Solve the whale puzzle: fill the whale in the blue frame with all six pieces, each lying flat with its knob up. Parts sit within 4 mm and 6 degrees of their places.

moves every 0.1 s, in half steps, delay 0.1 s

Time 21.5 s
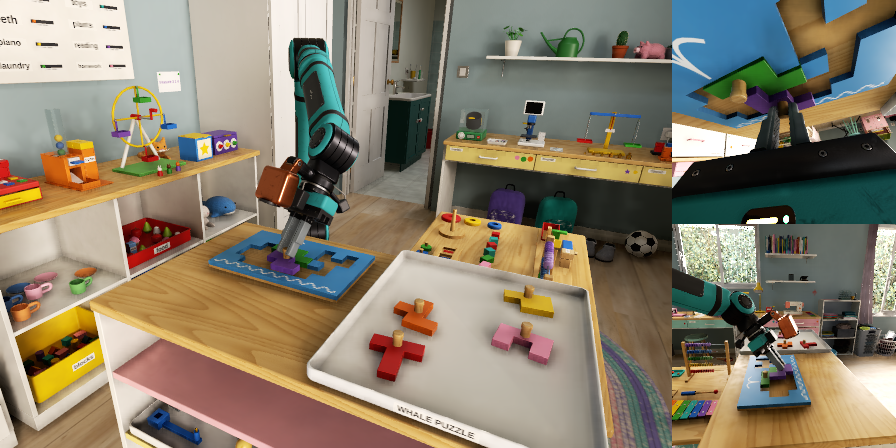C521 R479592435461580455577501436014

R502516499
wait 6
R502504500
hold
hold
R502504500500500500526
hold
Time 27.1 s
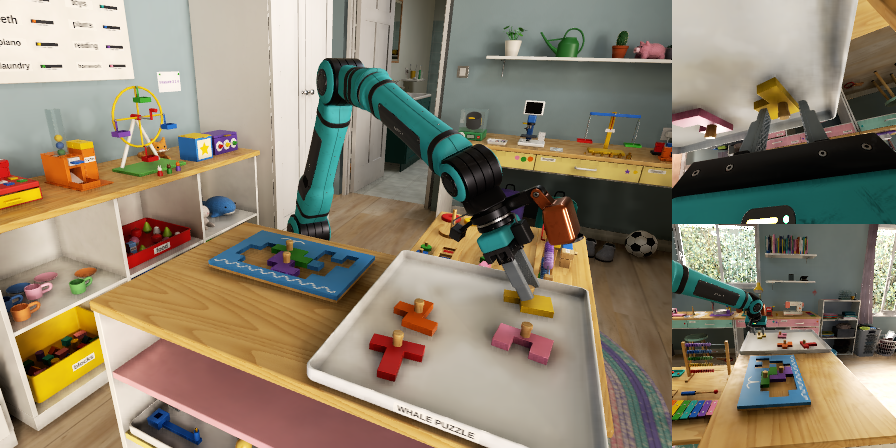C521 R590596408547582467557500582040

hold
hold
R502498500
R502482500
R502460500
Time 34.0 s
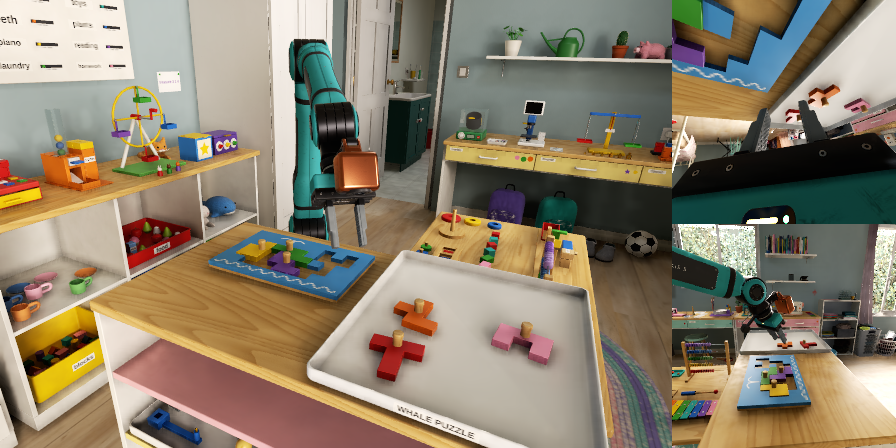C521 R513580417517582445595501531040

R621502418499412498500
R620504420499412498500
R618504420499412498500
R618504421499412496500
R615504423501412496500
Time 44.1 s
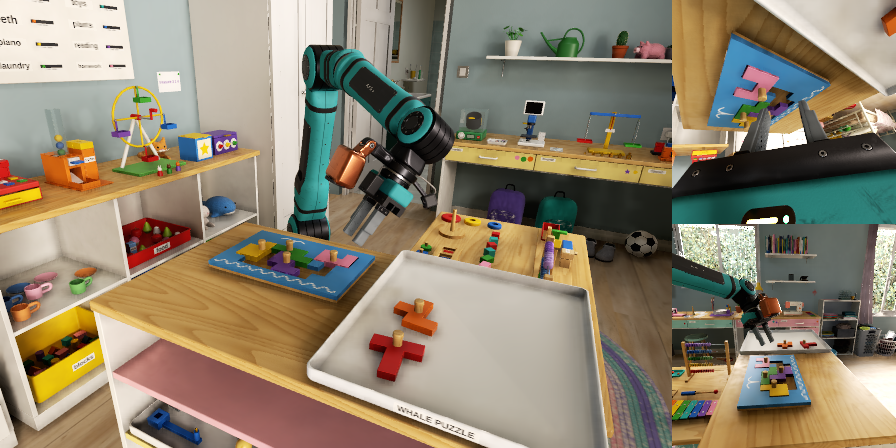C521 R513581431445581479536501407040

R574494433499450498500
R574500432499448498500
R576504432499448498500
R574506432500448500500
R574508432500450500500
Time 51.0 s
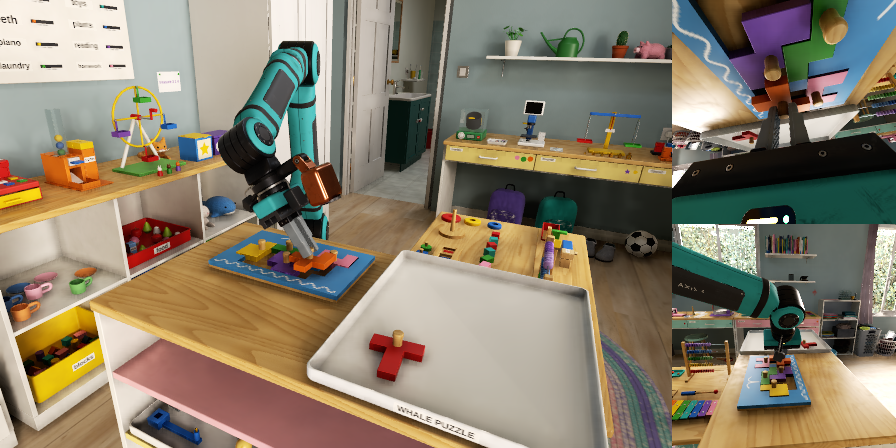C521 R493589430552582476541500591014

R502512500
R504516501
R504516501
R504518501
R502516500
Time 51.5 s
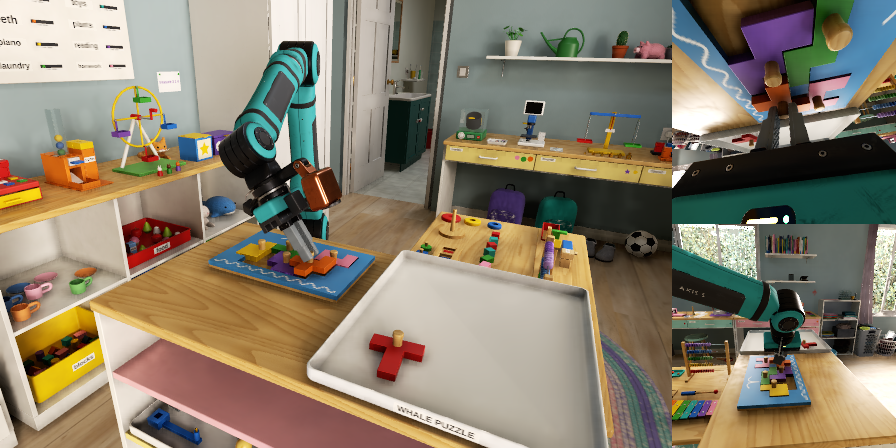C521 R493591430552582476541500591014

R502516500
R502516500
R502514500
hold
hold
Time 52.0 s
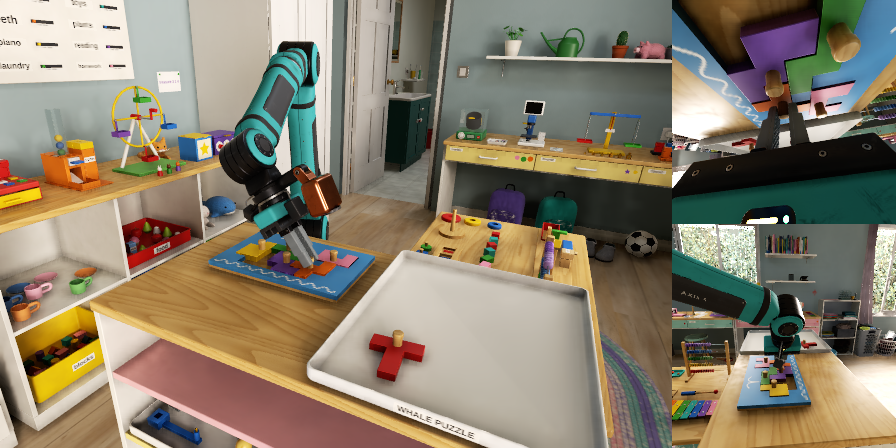C521 R493594430552582476541500591014

hold
R501502502502500500526
hold
hold
R502502500
R502498500
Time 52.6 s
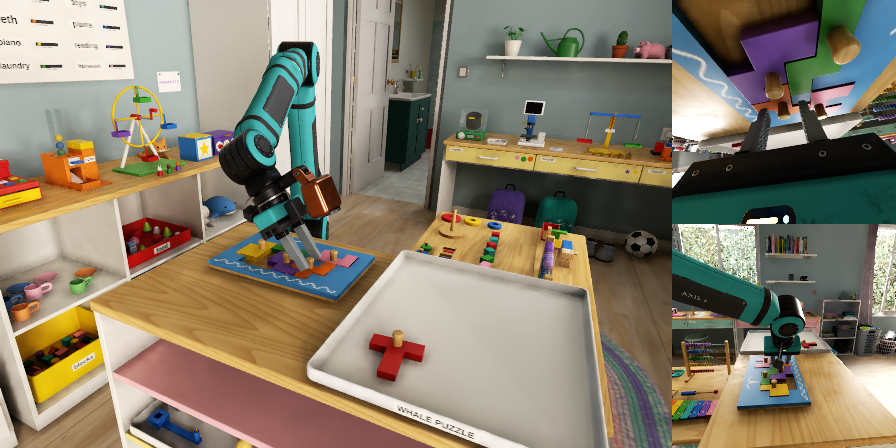C521 R493594430552582477541499591040

R500484502
R498466500
R501440488498498500500
R508426467498494500500
R525432432498488500500
R542448401500482500500
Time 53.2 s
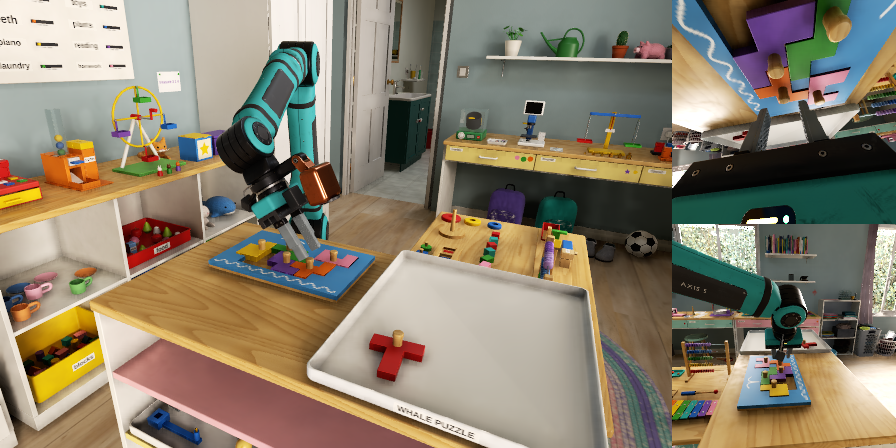C521 R492587428553582477541500591040

R556472380500478500500
R563488369500476500500
R563498367499474498500
R563502367499474498500
R565506368499474498500
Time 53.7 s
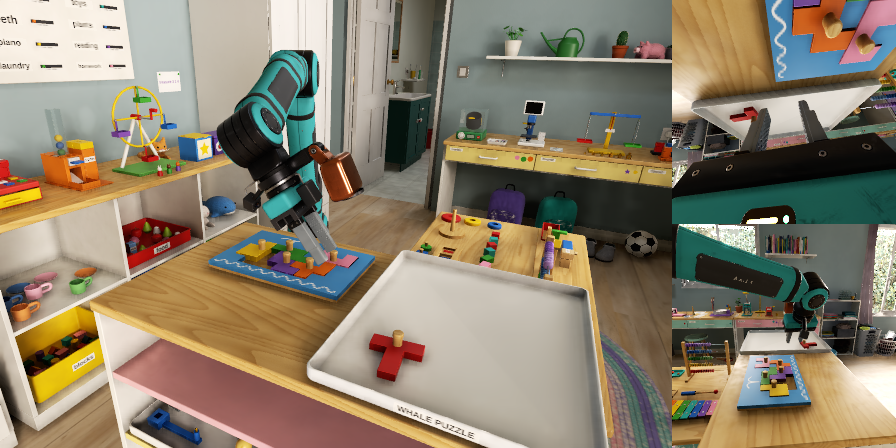C521 R502580407555582485527500596040

R566510372499474498500
R568516381499478498500
R563522394499482498500
R559528418500488498500
R549530442500492500500
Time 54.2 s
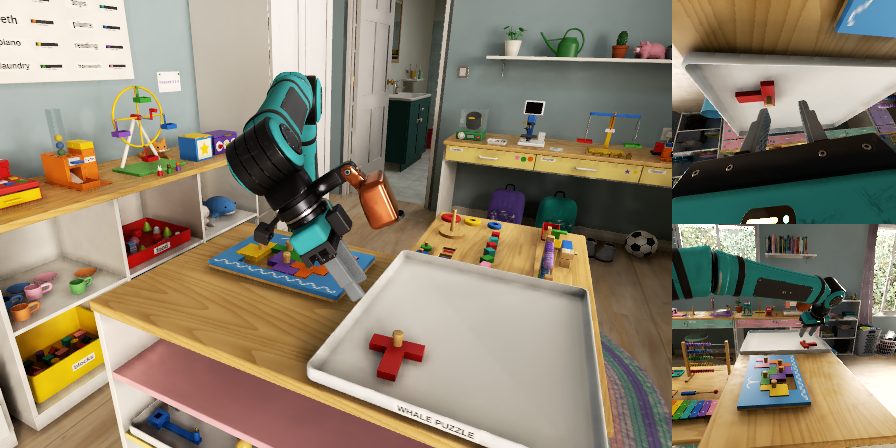C521 R514581382558581494511500599040

R535528465
R525520483
R514512493
hold
hold
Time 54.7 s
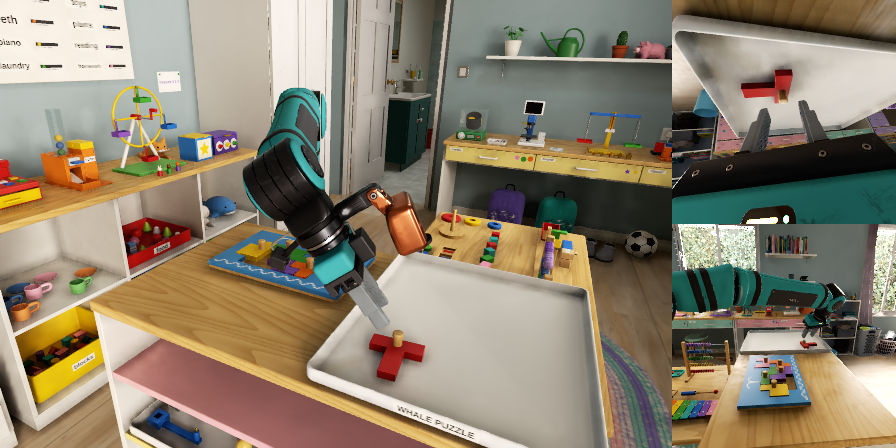C521 R521586374558581496508500600040

hold
R504504501
R512516501
R521528499
R532542497
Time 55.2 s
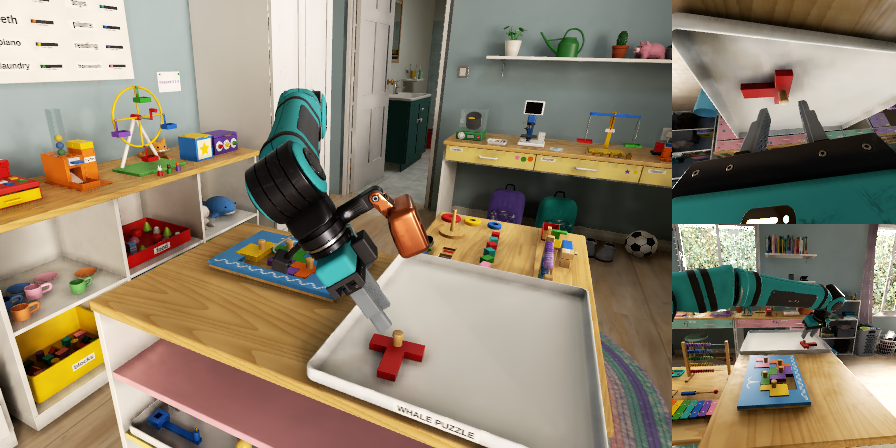C521 R522587374558581496508500600040

R533548498
R532542497
R525532500
R516520500
hold
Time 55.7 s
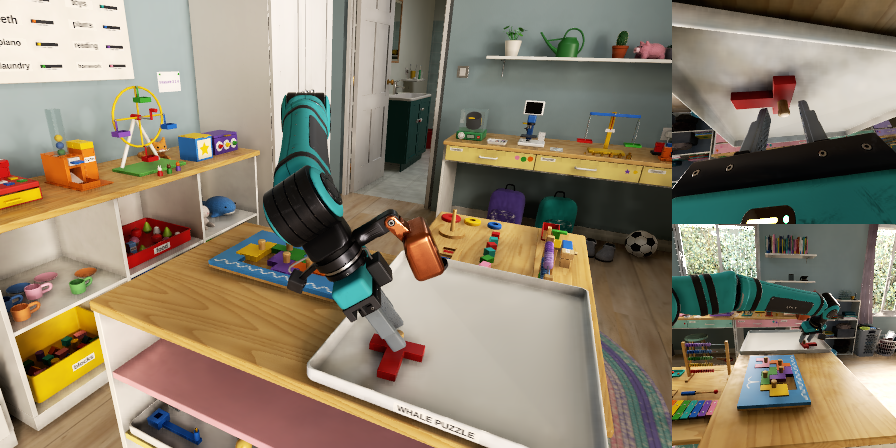C521 R527595374558581496508500600040

hold
hold
hold
R502502500500500500460
hold
hold
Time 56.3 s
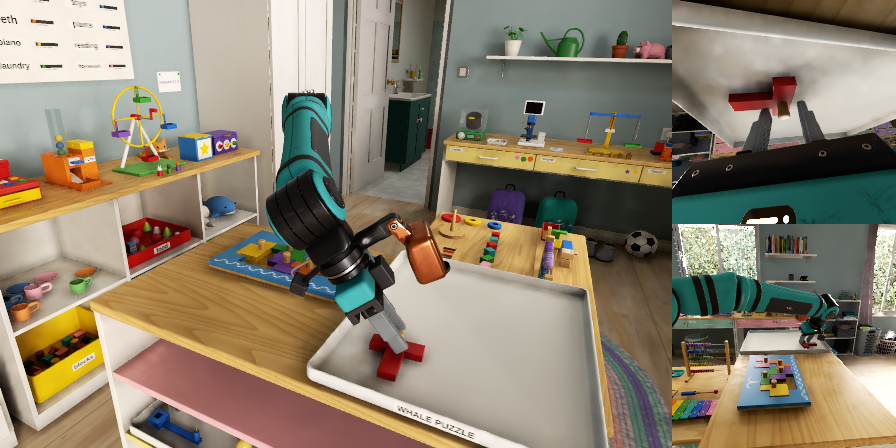C521 R528595374558581496508500600025

hold
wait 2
R504490501
R504474501
R499444504500504500500
R494414509500514500500
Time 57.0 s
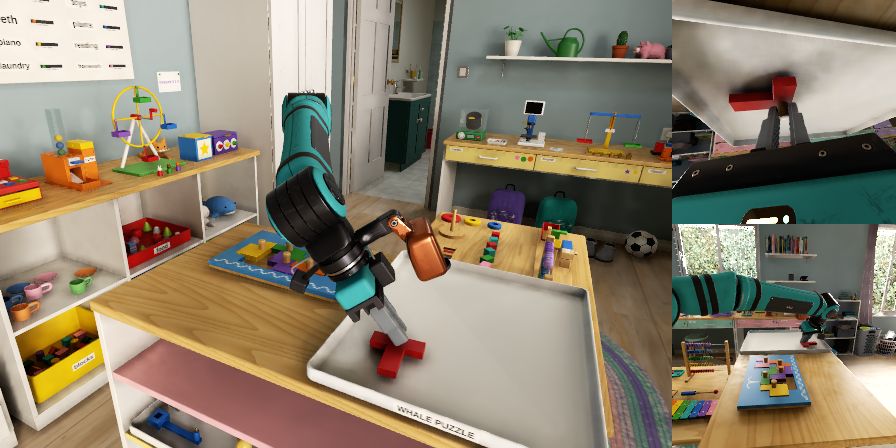C521 R528593374558581496508500600014

R481404518500530500500
R468418529500552500500
R458442539498568500500
R452466544498580500500
R450480544498584501500
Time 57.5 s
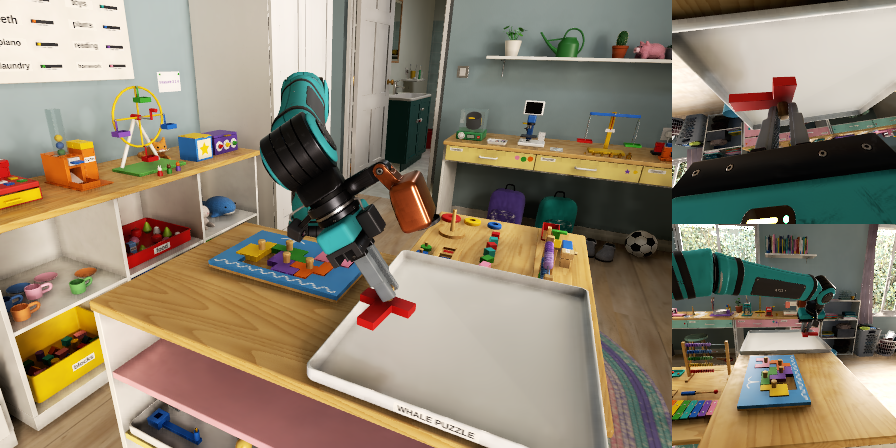C521 R523578378555581480535499594014

R448490543500584502500
R448496543500584502500
R446500545500584502500
R447500547500586502500
R445500548500586502500
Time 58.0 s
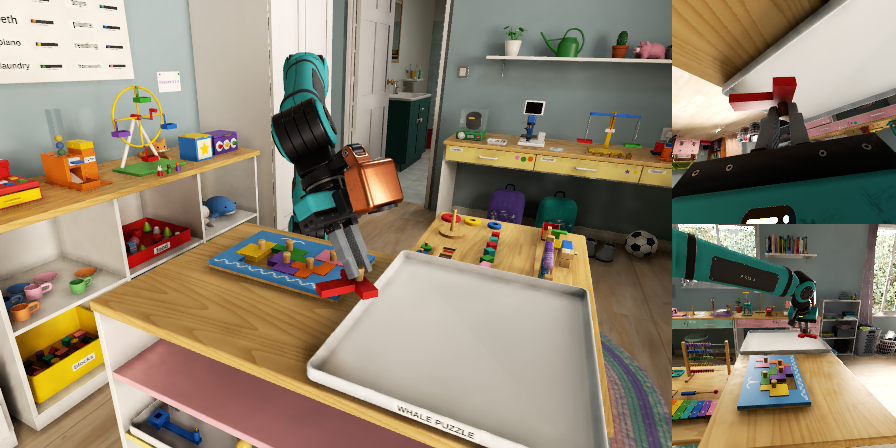C521 R512576386536581453580499560014

R445502548500586502500
R445502550500586502500
R445502550500586502500
R446502553500586502500
R444502552500586502500
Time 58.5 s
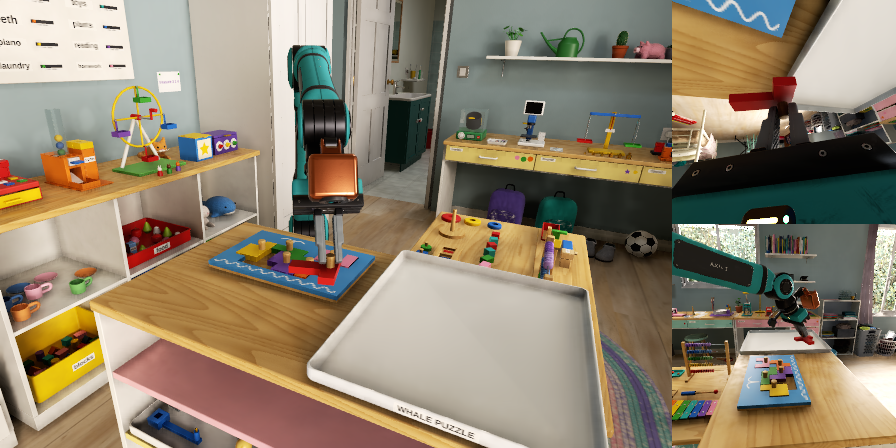C521 R501576396504581442600499506014

R444502554500586502500
R443502556500586502500
R445502559500586502500
R444500561501586502500
R446500561501586502500
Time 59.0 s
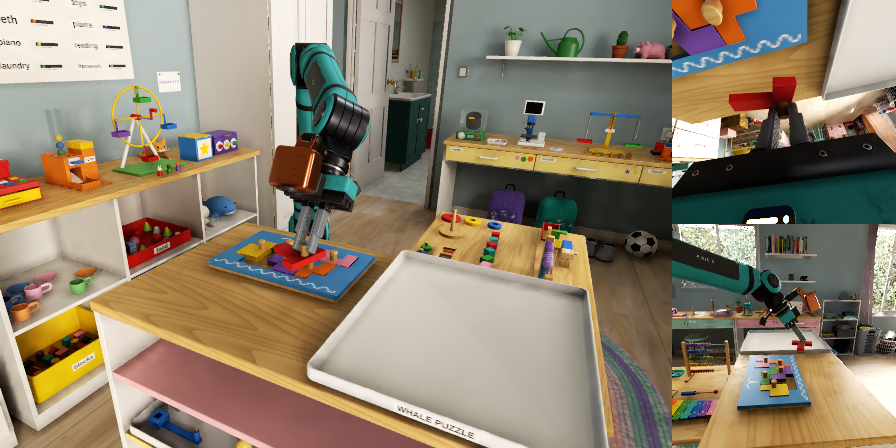C521 R489576406472581448587499451014

R446500561501586502500
R448502562501586502500
R448502563501586502500
R450502564502586500500
R451504566502586500500
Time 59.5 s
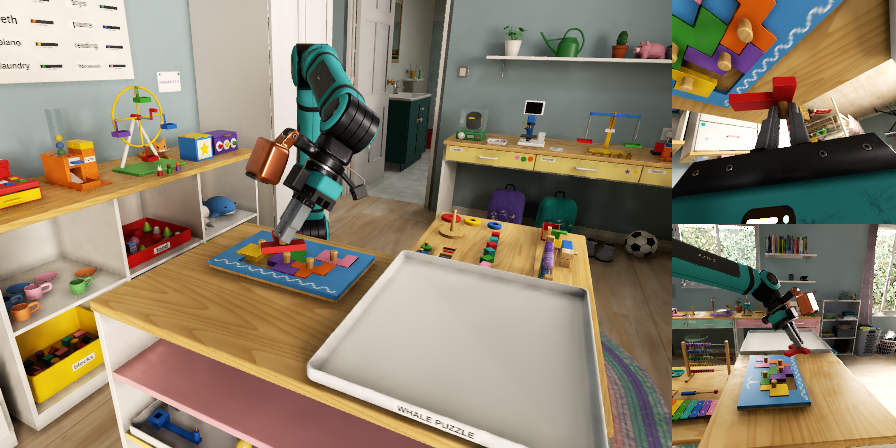C521 R479576418449581472547499412014

R453508569502586500500
R450518570504582501500
R447532576504574501500
R453546567504558501500
R465562549502538500500
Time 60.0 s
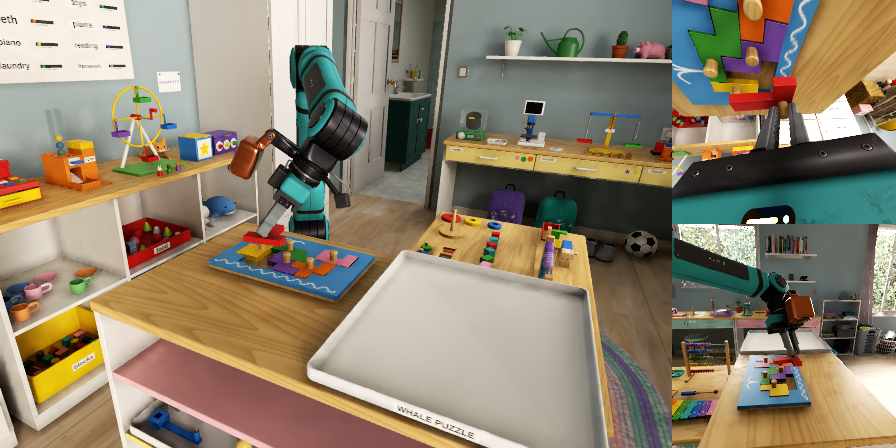C521 R468579432442582503494499400014

R483562529
R493552513
R499532504
hold
R502508500
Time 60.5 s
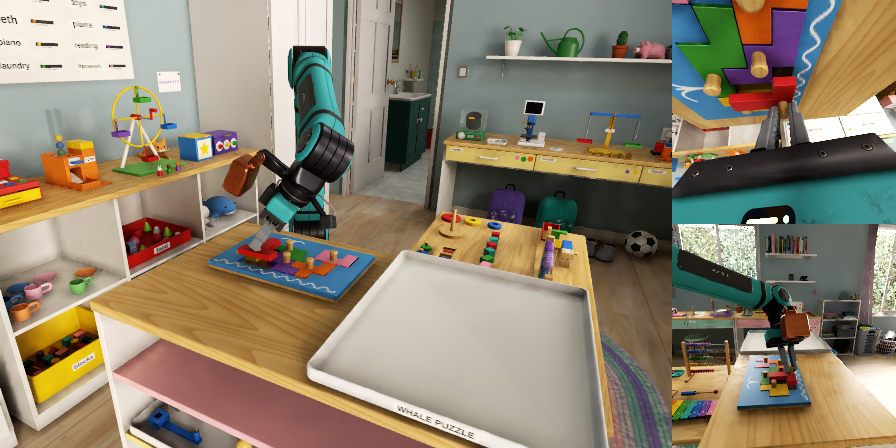C521 R465589436443581510482500402014

hold
hold
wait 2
R502504500500500502500
R502510500
R502514500
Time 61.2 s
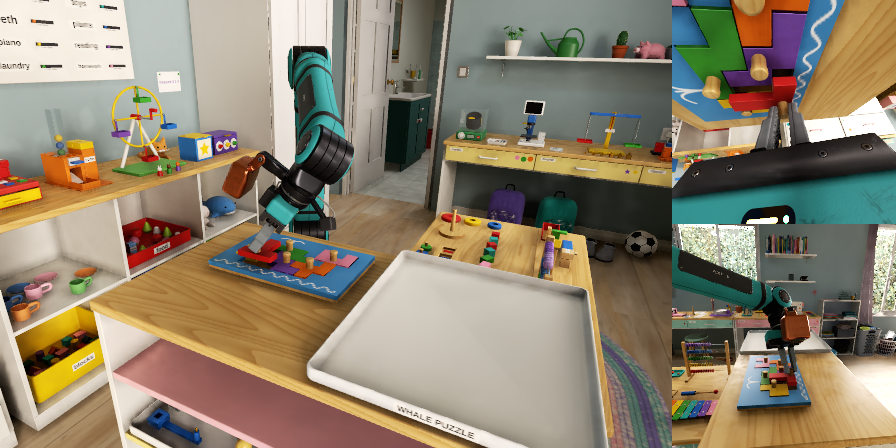C521 R465589436443581510482500402014

R502516500
R502516500
R502516500
R502518500
R502518500
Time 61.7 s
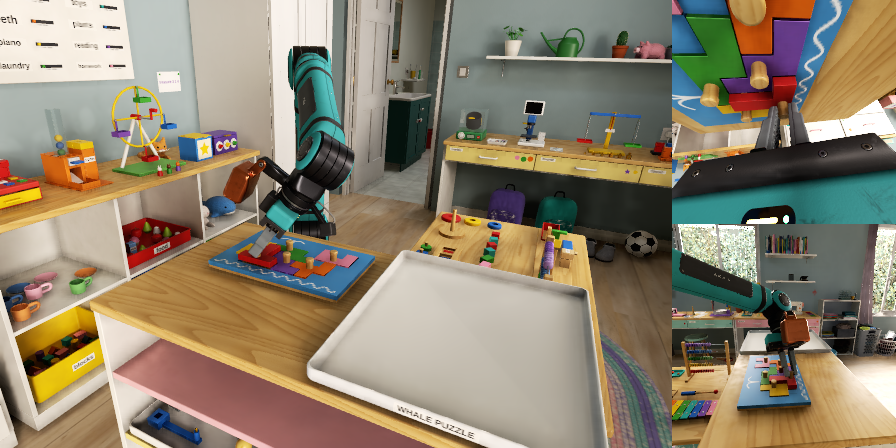C521 R465592436442581510482500402014

R502516500
hold
hold
hold
R502502500500500502526
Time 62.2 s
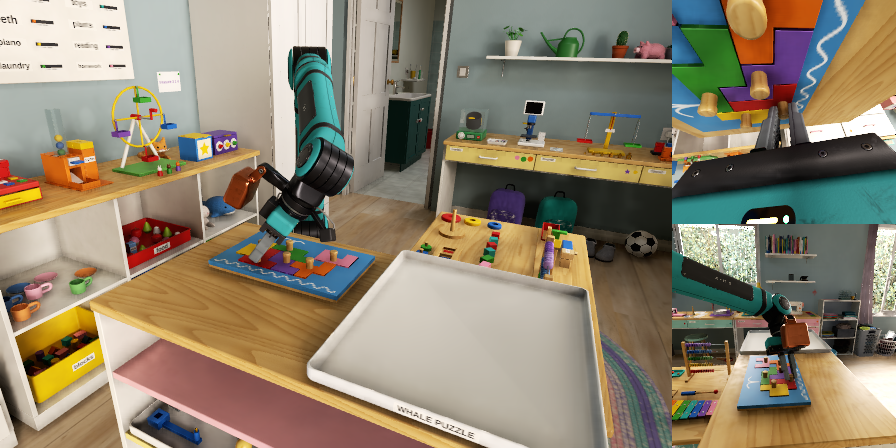C521 R464594436442581510482500402014

hold
hold
hold
R504500501
R506490499
R508476500
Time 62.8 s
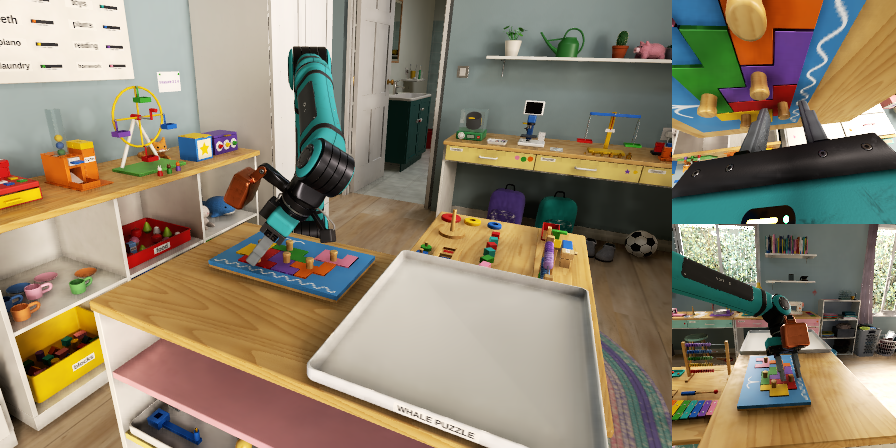C521 R464594436442581510482499402040

R515450497
R523424497
R543406494
R562398490
R579404486
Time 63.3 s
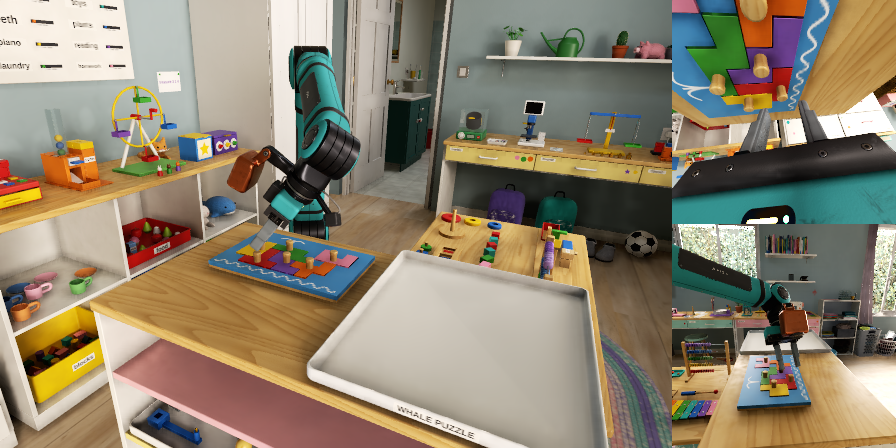C521 R467584436442581510482499402040

R586414484
R581432487
R571446488
R553462492
R536474494
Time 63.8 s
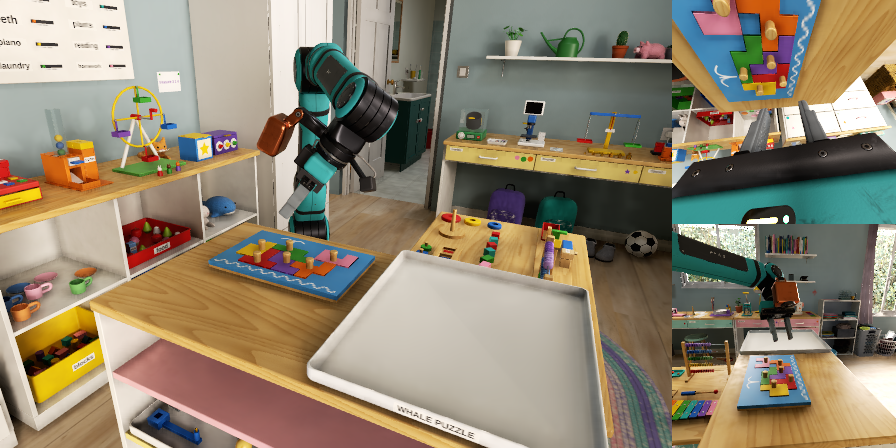C521 R482568433442581510482499402040

hold
hold
hold
hold
hold
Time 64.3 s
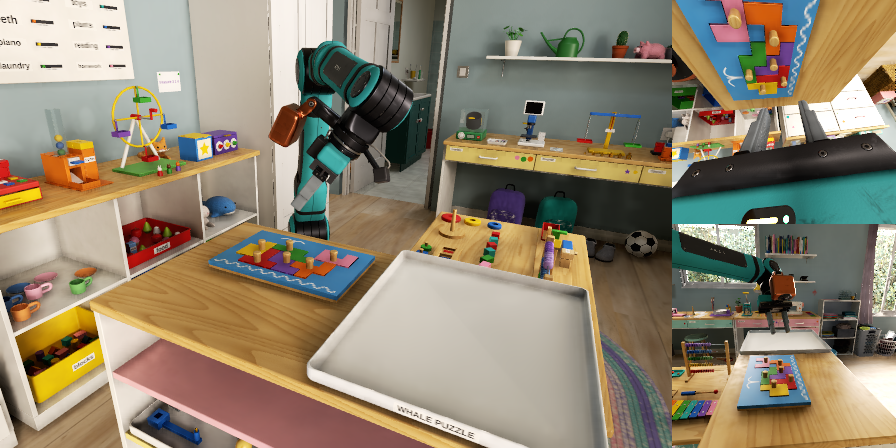C521 R487564432442581510482499402040

hold
hold
hold
hold
hold
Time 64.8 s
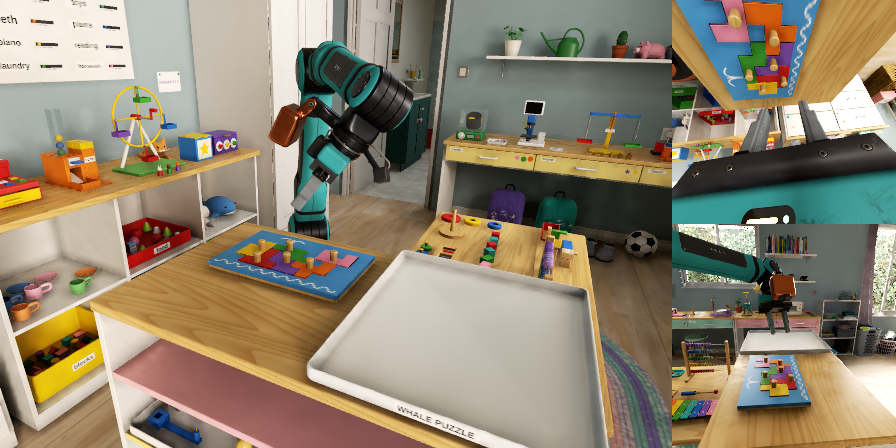C521 R487564432442581510482499402040

hold
hold
hold
hold
hold
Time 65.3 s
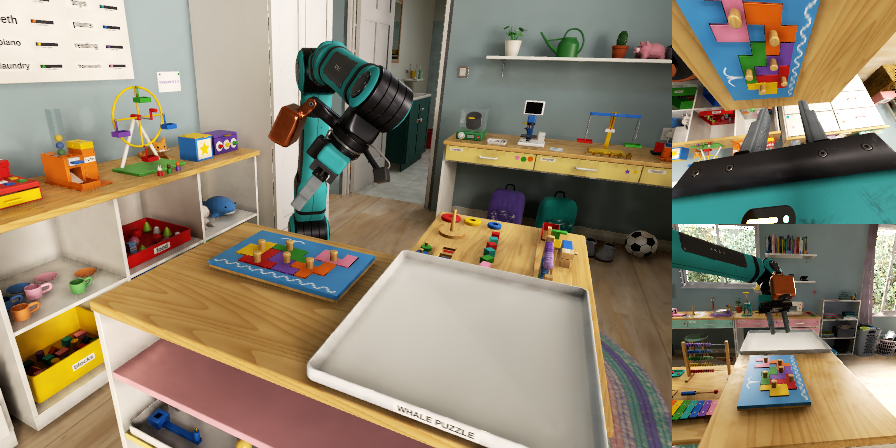C521 R487564432442581510482499402040

done
